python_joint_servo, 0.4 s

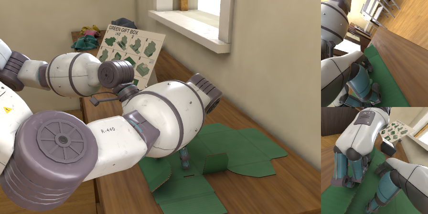R joints 65 25 -58 75 80 -65 -57, 723 -6 21, 2 1 -100, 2 100 1, 107, tips 19 -6 153, 30 122 154, 4 122 153. L joints 46 30 -47 103 51 -56 -54, 653 -1 37, 45 -1 -89, 1 100 0, 29, tips 25 -24 133, 24 -93 135, 9 -55 93. Torso joints 514. Base. Camera 407 -845 535, 28 88 -38, 95 -30 -1
right.servo_j([1.135, 0.429, -1.015, 1.306, 1.405, -1.136, -0.993])
right.gripper.move(0.107)
right.move_thumb(0.019, -0.006, 0.153)
right.move_index(0.030, 0.122, 0.154)
right.move_middle(0.004, 0.122, 0.153)
left.servo_j([0.799, 0.519, -0.823, 1.794, 0.888, -0.982, -0.949])
left.gripper.move(0.029)
left.move_thumb(0.025, -0.024, 0.133)
left.move_index(0.024, -0.093, 0.135)
left.move_middle(0.009, -0.055, 0.093)
torso.move(0.514)
base.move(0.000, 0.000, 0.000)

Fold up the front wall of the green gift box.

right.servo_j([1.151, 0.435, -1.028, 1.327, 1.392, -1.168, -0.956])
right.move_thumb(0.021, -0.005, 0.154)
right.move_middle(0.006, 0.122, 0.154)
left.servo_j([0.813, 0.532, -0.798, 1.871, 0.887, -1.053, -0.901])
left.gripper.move(0.035)
left.move_thumb(0.022, -0.022, 0.135)
left.move_index(0.023, -0.096, 0.138)
left.move_middle(0.008, -0.054, 0.093)
